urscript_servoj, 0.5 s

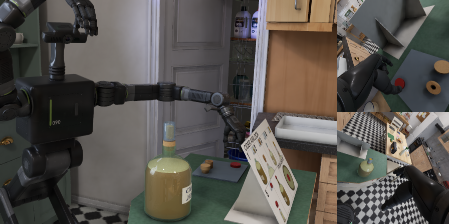R joints 154 17 -76 69 -77 115 -123, 364 -65 600, 0 0 -100, 100 0 0, 96, tips 15 -12 123, 21 106 124, 4 106 125, -13 107 122, -28 104 102. L joints 86 81 -80 73 97 -54 -15, 510 588 108, -1 -1 -100, -100 6 0, 48, tips 15 -4 124, 15 -89 125, 7 -44 74, -10 -40 66, -21 -39 60. Torso joints 222. Base. Camera 1549 -791 627, -71 67 -21, 68 73 2
servoj([2.6923, 0.2976, -1.3301, 1.1965, -1.3469, 2.0090, -2.1486]) # right
rq_move(0) # right
set_thumb([0.015, -0.012, 0.123]) # right
set_index([0.021, 0.106, 0.124]) # right
set_middle([0.004, 0.106, 0.125]) # right
set_ring([-0.013, 0.107, 0.122]) # right
set_little([-0.028, 0.104, 0.102]) # right
servoj([1.5002, 1.4172, -1.3935, 1.2725, 1.7007, -0.9368, -0.2547]) # left
rq_move(129) # left
set_thumb([0.015, -0.004, 0.124]) # left
set_index([0.015, -0.089, 0.125]) # left
set_middle([0.007, -0.044, 0.074]) # left
set_ring([-0.010, -0.040, 0.066]) # left
set_little([-0.021, -0.039, 0.060]) # left
set_torso([0.222])
set_base([0.000, 0.000, 0.0000])

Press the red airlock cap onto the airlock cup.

servoj([2.6932, 0.2980, -1.3299, 1.1954, -1.3468, 2.0099, -2.1497]) # right
servoj([1.4756, 1.4058, -1.5162, 1.1519, 1.8340, -0.8126, -0.3970]) # left
rq_move(128) # left
set_thumb([0.015, -0.003, 0.124]) # left
set_index([0.015, -0.090, 0.125]) # left
set_middle([0.007, -0.043, 0.074]) # left
set_little([-0.022, -0.039, 0.060]) # left
set_base([0.000, 0.000, -0.0004])
